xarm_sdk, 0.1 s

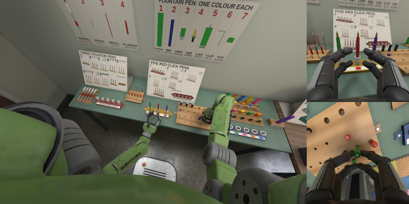R 501 -293 48, 0 0 -100, -38 -93 0, 10, tips 18 -14 146, 18 12 146, -18 6 144, -18 -7 144. L 457 80 64, 99 -15 -2, -15 -99 0, 25, tips 18 20 147, 18 -21 146, -18 -20 146, -18 21 147. Base. Camera 99 14 839, 51 11 -86, 22 -98 0
right.set_servo_cartesian([500.8, -292.7, 48.3, 180.0, 0.0, -22.2])
right.set_gripper_position(66)
right.move_thumb(18.5, -13.6, 146.2)
right.move_index(18.4, 12.3, 146.0)
right.move_middle(-18.4, 5.8, 143.7)
right.move_ring(-18.4, -6.5, 143.5)
left.set_servo_cartesian([456.9, 79.6, 63.6, -175.8, -89.0, -12.7])
left.set_gripper_position(169)
left.move_thumb(18.2, 20.4, 146.9)
left.move_index(18.4, -20.6, 146.4)
left.move_middle(-18.4, -20.4, 146.5)
left.move_ring(-18.4, 20.5, 146.6)
base.move(0.0, 0.0, 0.0)

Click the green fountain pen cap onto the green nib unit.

right.set_servo_cartesian([501.5, -292.0, 79.6, 179.9, -0.1, -22.1])
right.set_gripper_position(0)
right.move_thumb(18.5, -5.0, 142.1)
right.move_index(18.4, 0.3, 140.8)
right.move_middle(-18.4, 0.5, 140.8)
right.move_ring(-18.4, -0.9, 140.6)
left.set_servo_cartesian([456.8, 79.6, 63.7, -177.5, -89.0, -11.0])
left.set_gripper_position(165)
left.move_thumb(18.2, 20.3, 147.0)
left.move_index(18.4, -20.8, 146.3)
left.move_middle(-18.4, -20.3, 146.5)
left.move_ring(-18.4, 20.4, 146.7)
base.move(0.0, 0.1, 0.0)
